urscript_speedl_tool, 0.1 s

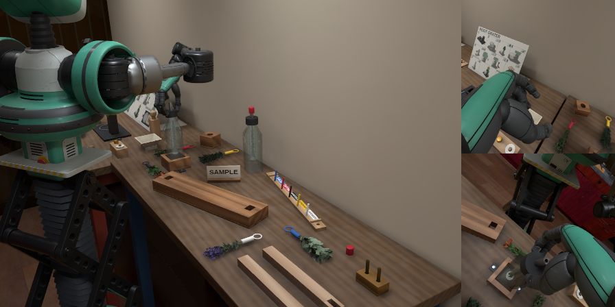R -241 501 1668, 8 99 -7, -74 1 -68, 37, tips 15 19 124, 24 70 125, 6 71 125, -10 42 56, -22 42 51. L -440 420 1806, 71 70 -4, -16 11 -98, 32, tips 15 -14 124, 15 -79 126, 7 -43 74, -10 -40 66, -21 -39 59. Base. Camera 724, -2 38 93, 100 4 0

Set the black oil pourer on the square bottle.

speedl(in_tool([0.011, -0.002, 0.013, 0.05, -0.37, 0.01]), a=5) # right
rq_move(197) # right
set_thumb([0.000, 0.000, 0.000]) # right
set_index([0.000, 0.000, 0.000]) # right
set_middle([0.000, 0.000, 0.000]) # right
set_ring([0.000, 0.000, 0.000]) # right
set_little([0.000, 0.000, 0.000]) # right
speedl(in_tool([0.000, 0.000, 0.000, 0.00, 0.00, 0.00]), a=5) # left
rq_move(171) # left
set_thumb([0.000, 0.000, 0.000]) # left
set_index([0.000, 0.000, 0.000]) # left
set_middle([0.000, 0.000, 0.000]) # left
set_ring([0.000, 0.000, 0.000]) # left
set_little([0.000, 0.000, 0.000]) # left
set_base([0.000, 0.000, 0.00])
